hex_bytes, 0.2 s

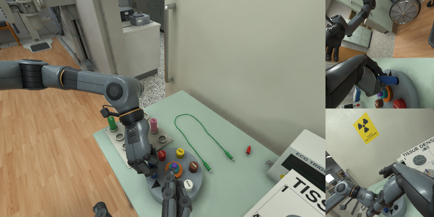R -43 274 101, -29 29 91, 94 -11 33, 96, tips 17 -13 122, 29 106 123, 6 107 125, -18 107 121. L -40 433 244, 44 90 2, 1 -2 100, 18, tips 16 -27 123, 25 -62 125, 6 -61 125, -13 -42 57. Base. Camera 554, -1 67 74, 100 2 0

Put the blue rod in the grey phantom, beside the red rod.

80080080080080080000080080080080080080080080080080080080080580781D7E2819810F71800800800800800800800800800800800800800800800
